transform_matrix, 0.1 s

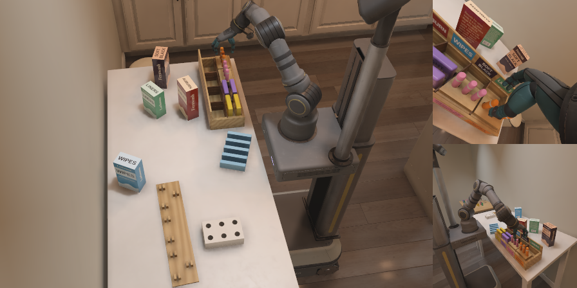R 279 -422 160, 0 -2 -100, 100 -7 0, 55, tips 13 6 105, 17 74 106, 3 73 106. Base. Camera 534 1112 1373, -9 -64 -76, -99 14 1
matrix: 0.071 0.997 -0.003 0.279 0.997 -0.071 -0.016 -0.422 -0.016 -0.002 -1.000 0.160; gripper: 0.055; thumb: 0.013 0.006 0.105; index: 0.017 0.074 0.106; middle: 0.003 0.073 0.106
base: 0.000 0.000 0.000

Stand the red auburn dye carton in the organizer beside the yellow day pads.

matrix: 0.268 0.963 0.001 0.280 0.963 -0.268 0.010 -0.397 0.010 -0.002 -1.000 0.190; gripper: 0.074; thumb: 0.013 -0.005 0.105; index: 0.017 0.083 0.106; middle: 0.003 0.083 0.106
